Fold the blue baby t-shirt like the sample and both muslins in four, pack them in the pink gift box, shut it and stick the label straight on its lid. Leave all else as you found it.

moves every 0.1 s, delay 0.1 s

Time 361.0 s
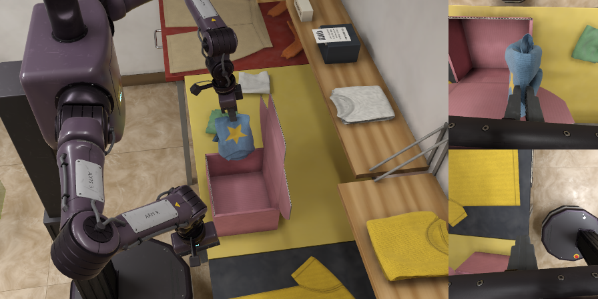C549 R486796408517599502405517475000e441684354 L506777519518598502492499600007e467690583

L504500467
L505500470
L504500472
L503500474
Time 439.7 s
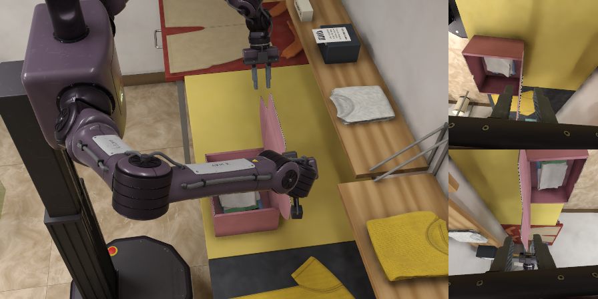C549 R539743444503569573402515491030e465665369 L529775554508587450599500516031e452681597

R487500465500503494500
R486501464500502494500
R485502464500502495500
R489502476500501497500
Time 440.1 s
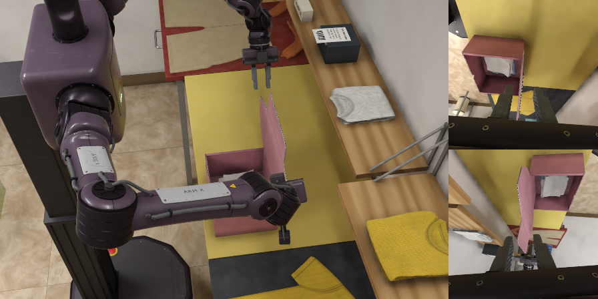C549 R533744428513567573403524495030e451670360 L529775554508587450599500516031e452681597

R495500491
hold
hold
hold
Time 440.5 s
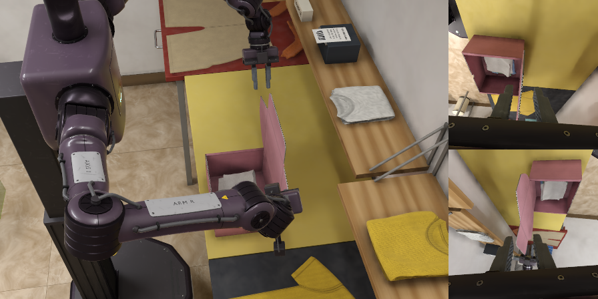C549 R532745424514567573403525495030e446674357 L529775554508587451599500516031e452682597

L498499500
R496498499
R495498499
R495498500
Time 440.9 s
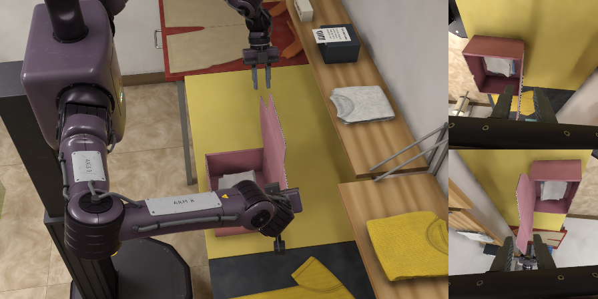C549 R532744424514567573403526495030e446674357 L529775554508587451599500516031e452681597

hold
hold
hold
R498498499
R498498497500501500500
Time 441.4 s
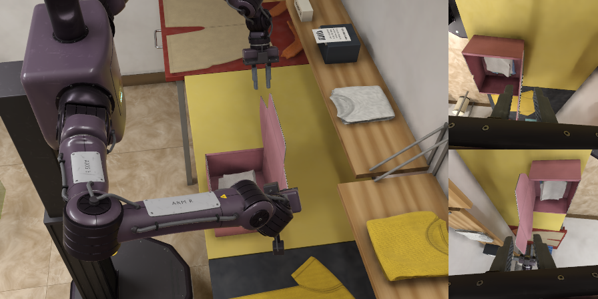C549 R531744424514567573403525495030e446674356 L529775554508587451599500516031e452682597

R499499495501503500500
R500499492501504500500
R501499489501504500500
R502499487501505500500
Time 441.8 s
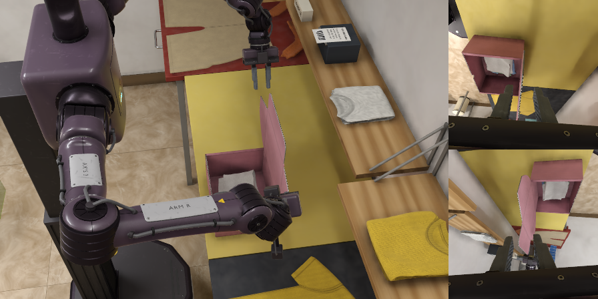C549 R532744421517566573403525500030e444676356 L529775554508587451599500516031e452682597

R502501486502506501500
R502501486502506501500
R501502487503506501500
R501504488503506502500
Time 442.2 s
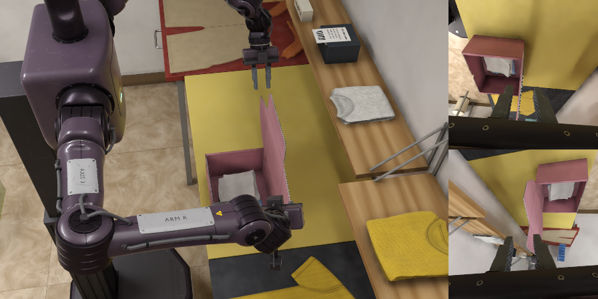C549 R535745415522564573403524509030e442681354 L529775554508587451599500516031e452682597

R500505491504506502500e497517497
R500506495504506503500e499523498
R500507500505505503500e502526500
R499510504505503504500e505527501 Le503504499
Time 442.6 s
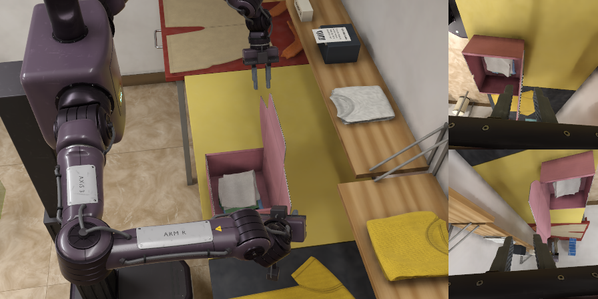C549 R537748412527560575404519519030e440688353 L529775554508587451599500516031e452681597

R500507510505501503500e510525502
R501506518505500504500e514527505
R502507523504499505500e518526508
R503505526503497504500e523524510
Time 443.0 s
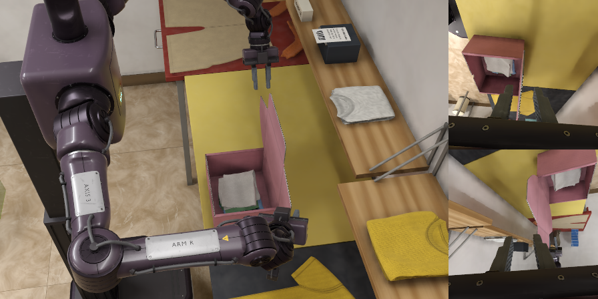C549 R538752417524556579403511521030e443698354 L529775554508587451599500516031e452682597

R503502529502495503500e525521512
R502501531501494503500e527518514
R502498532500493503500e529513516
R502496532499493503500e530506516
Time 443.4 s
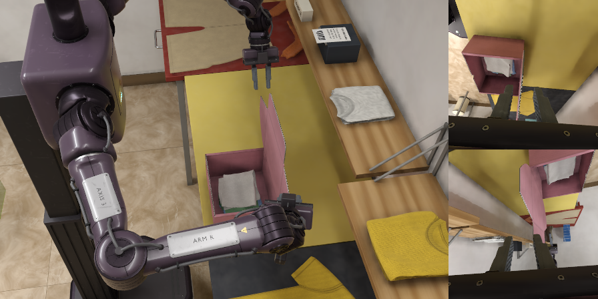C549 R540753429515555582401506514030e452706359 L529775554508587451599500516031e452682597

R501495531498492502500e530502517
R500493529497492501500e529500517
R500492527496492501500e528496518
R499492524495493501500e528495518
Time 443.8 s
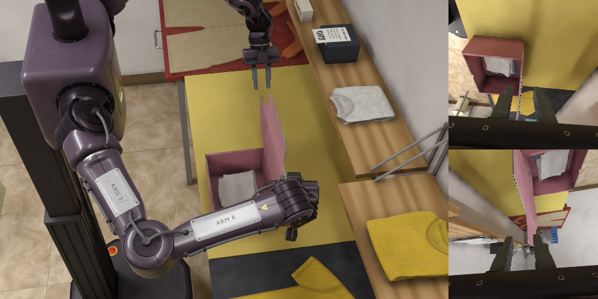C549 R541751443503558582400503502030e464707365 L529775554508587451599500516031e452682597

R499491521495493500500e524492517
R499492517495494500500e522491516
R499492513495495499500e519491514
R498492511495495499500e516490513
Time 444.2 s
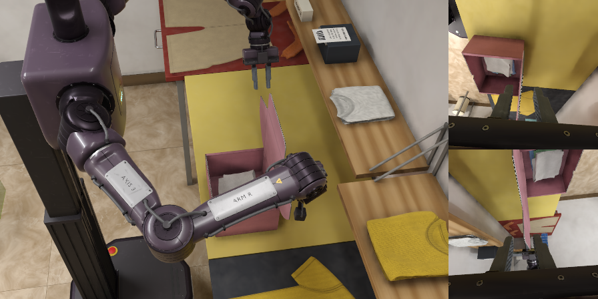C549 R542748451495564577400502492030e473704371 L529775554508587451599500516031e452682597

R498493508495496499500e515491512
R499494506496497500500e511493512
R499496504498498500500e509494509
R498497503499499500500
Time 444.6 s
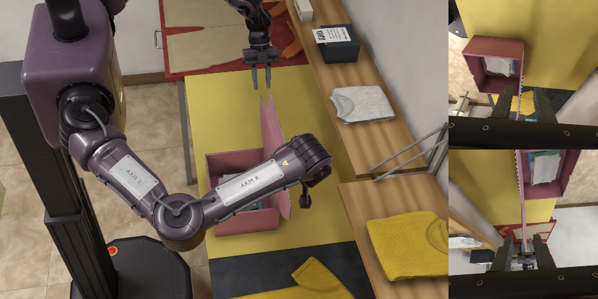C549 R542745454491569572401502486030e478700375 L529775554508587450599500516031e452682597

hold
hold
hold
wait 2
R500500500
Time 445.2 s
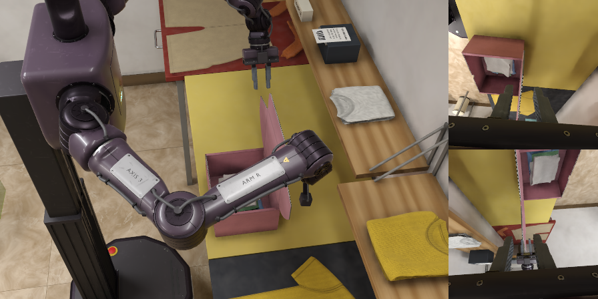C549 R542745455491569572401502485030e479699376 L529775554508587451599500516031e452682597

hold
R499500501
hold
hold
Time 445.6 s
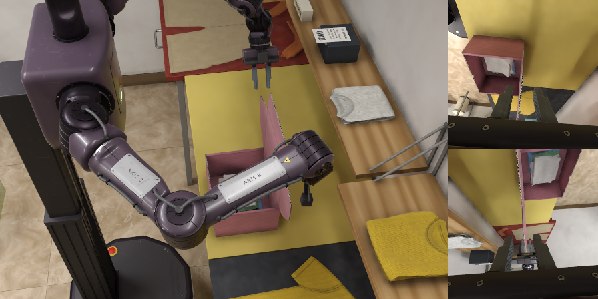C549 R542745455491569572401502485030e479699376 L529775554508587450599500516031e452682597

R497503510499500500500 L498502498
R496506519e509498508 L498504497
R496507523499500500500e509498509 L498505496
R496507522499500500500 L498506497
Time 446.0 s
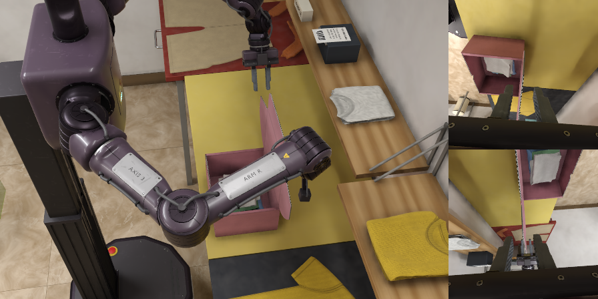C549 R542747460491570571401502485030e480699377 L529776553508587451599500516031e452683597

R496508520499500501500 L498506496500501500500
R496508517499500501497 L498506496500501500497
R496510515 L499507495
R496511515 L499508494
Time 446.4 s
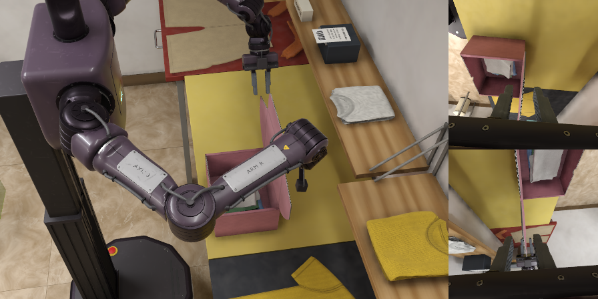C549 R541751469490571570401500485030e483701381 L529780552507587450599500515031e453684596

R496512515500500499496 L499509493500500500496
R496514514500500500497 L499510493500500499497
R496514514 L500511494
R497513513 L499511494
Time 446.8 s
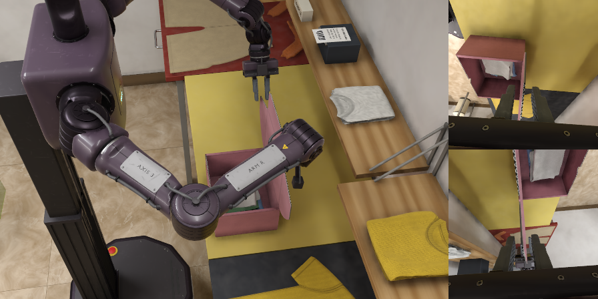C549 R540757475489571570401500485024e484704384 L529784549507586450599500515025e455686595

R497512511 L500509494
R497510508500500499496 L499507494501500500496
R497507506 L499505496
R498504504 L499503497500500500500
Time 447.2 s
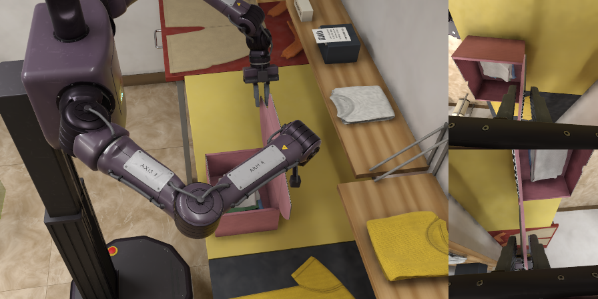C549 R539762480490571569401500485020e485707386 L529788546507587451599500515021e456689594

hold
R498500500
R498499499500500500488 L498499500500500500487
hold
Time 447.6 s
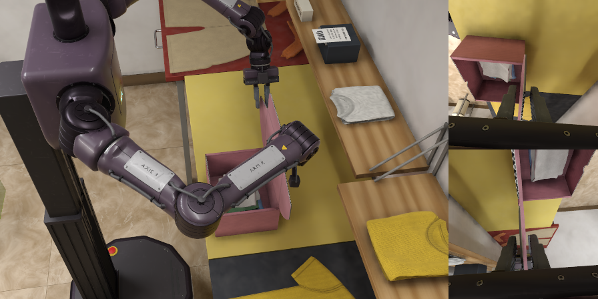C549 R539763481490571570401501485013e486708387 L529789546507587451599500515014e457690593

R499499499
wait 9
L498499499
hold
hold
hold
R497500500501500495500
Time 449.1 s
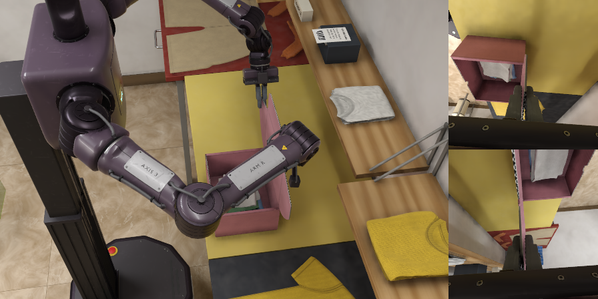C549 R539763481490571570401500485006e486707387 L529789546507587451599500515005e457690594

R495500499502501489500
R494499499503501486500
R493499499503500486500
R494500499502500487497
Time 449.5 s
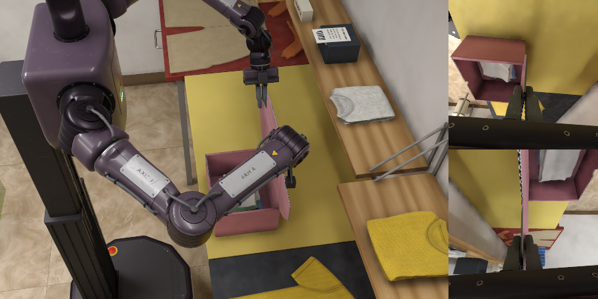C549 R538763481500570571402514486007e481709381 L529789546507587451599500515005e457690594

R495500499502500486500
R496501499502500486500
R495501499502500486506
R495502499502500486500
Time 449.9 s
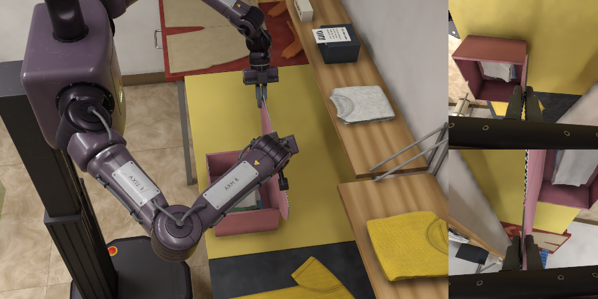C549 R536763480513567573407534486008e475711374 L529789546507587451599500515005e457690593

R495503500503501486500
R496502500503501485508
R496501500502500485500
R495502500502500486500e490501493
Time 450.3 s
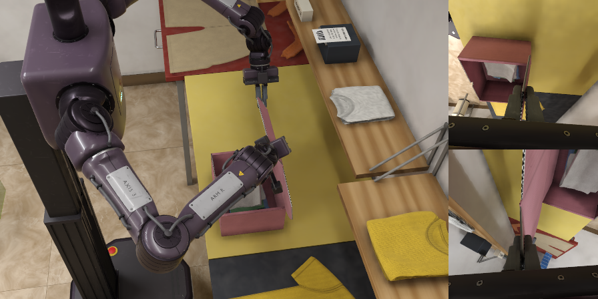C549 R534764480526560575416552487007e468712369 L529789546507587451599500515007e457690593

R495503500503501486500e490501493
R495503500503501485500
R496503500502500485500
R496504500502500486500
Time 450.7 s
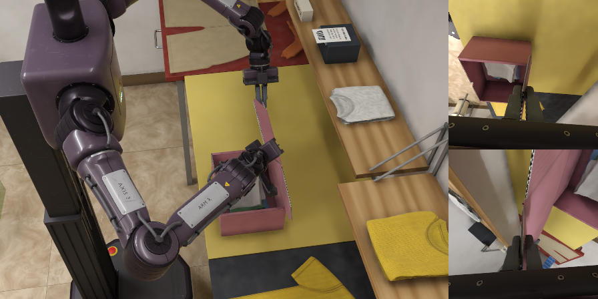C549 R532765480538551577428569490007e463712366 L529789546508587451599500515007e457690594

R497504500502500486500
R496504500502500486500
R497504500502500487500
R498503500502500491500
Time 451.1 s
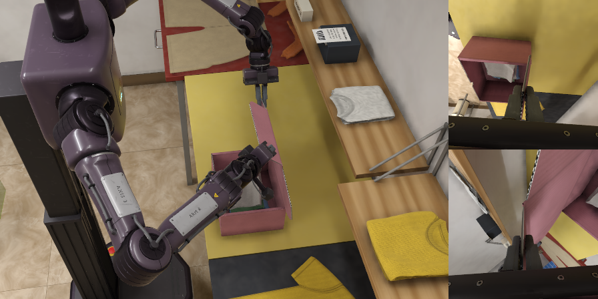C549 R531767479547540578444582491007e459714364 L529789546508587451599500515007e457690593

hold
L498499500
hold
R498501501500500499500
R497504501501500494500 L498499500500500499500
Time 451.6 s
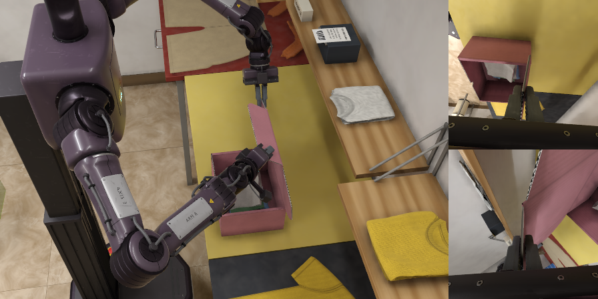C549 R531767479550535579450587493006e458715364 L529789546508587451599500515006e457690594

R496506501502500488500 L498499500500500498500
R495506500502500485500 L498498499500500498500
R495506500502500485500 L498498499500500498500
R496506500503500485500 L498498499500500498500
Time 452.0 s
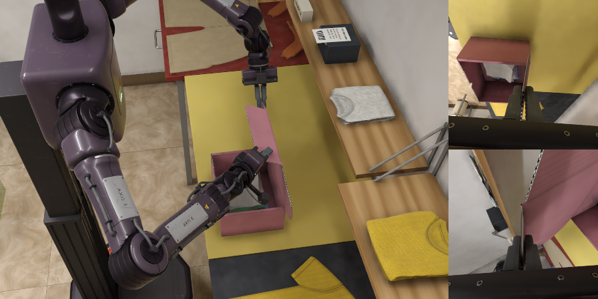C549 R530769479554526580464593494006e457718365 L529789546510587451599497515006e456690595

R497506500503500485500 L498499500500500498500
R497506500502500485500 L498499500500500498500
R497506500502501485500 L498499500501500498500
R497506500502500485500 L498499500501500498500
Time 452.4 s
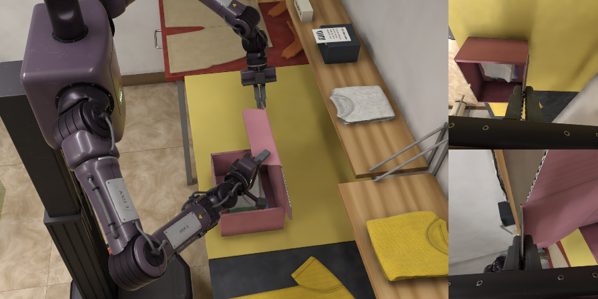C549 R529771479559511580485599498005e456724367 L529789546513586451599494515006e454690596

R497506500502500485500 L498499500500500498500
R498505500502500488500 L499499500500500498500
hold
hold
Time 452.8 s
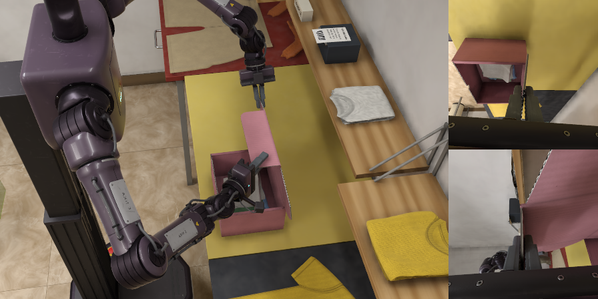C549 R528773479560496580506600501005e456730371 L528789546515586452598491515005e453690597

hold
R499501499501500494500
R499503499502500488500
R499505500502500486500
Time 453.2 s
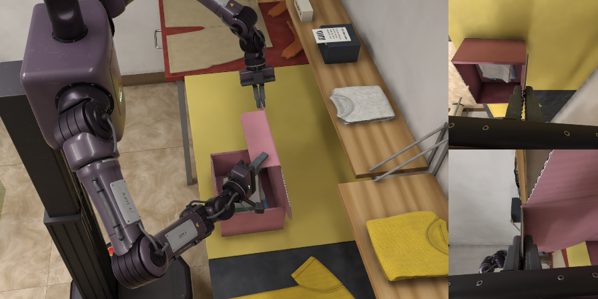C549 R528773479559493580510599501006e456731372 L528789546515586452598491515005e453690597

R500505500502500486500
R500505499502500486500
R501505500502500486500
R501505500502500487500
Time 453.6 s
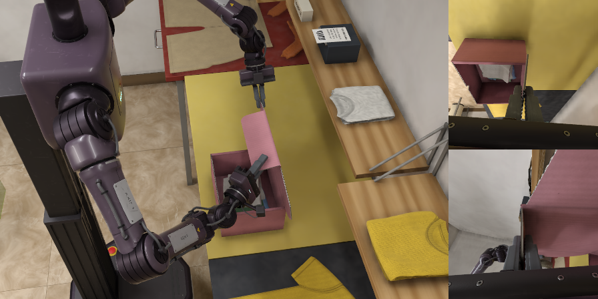C549 R529775479557478580531595504005e456738378 L528789546515586452598491515005e453690597

R501505500502499487500
R501504500502499486500
R502504500502500486500
R502504500503500486500
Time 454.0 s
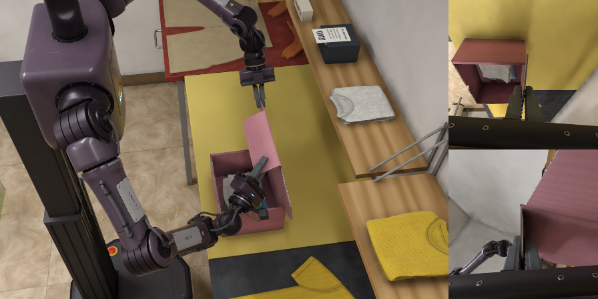C549 R529776479550465579549587507005e456745386 L528789546515586452598491515005e453690597

R502504500503500486500
R502504500502500486500
R501504500502500488500
R500503500501500493500
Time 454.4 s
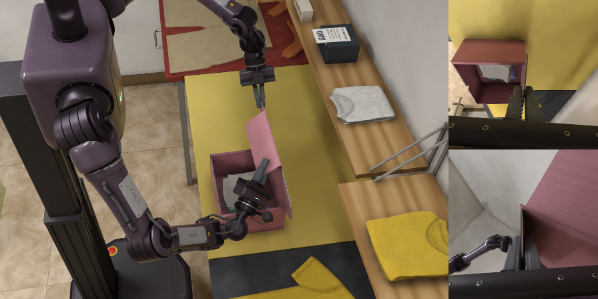C549 R531778479542452577567574510005e455753398 L528789546515586452598491515005e453690597

hold
hold
hold
hold
R499497499500499504507
